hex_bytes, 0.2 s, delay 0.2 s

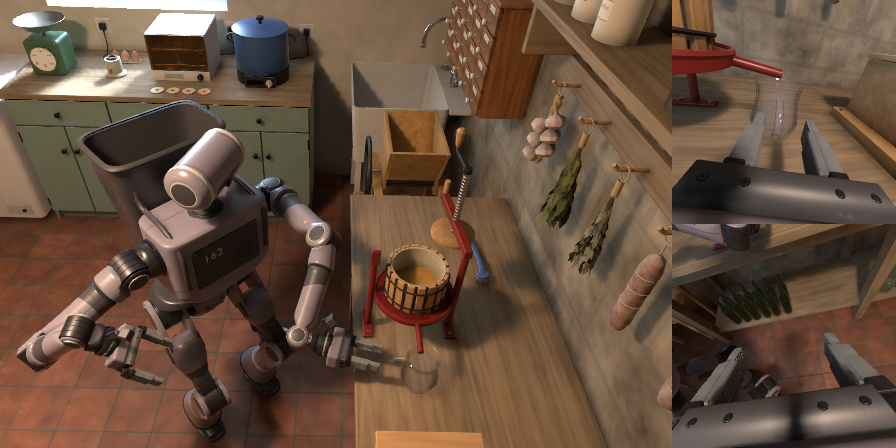R -398 1067 700, 74 67 8, 3 10 -99, 94. L 134 1105 746, 97 8 -22, -22 1 -98, 46. Camera 1195, 2 66 75, 100 -3 0

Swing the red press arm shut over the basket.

80080080080080080000080080180080080080083B
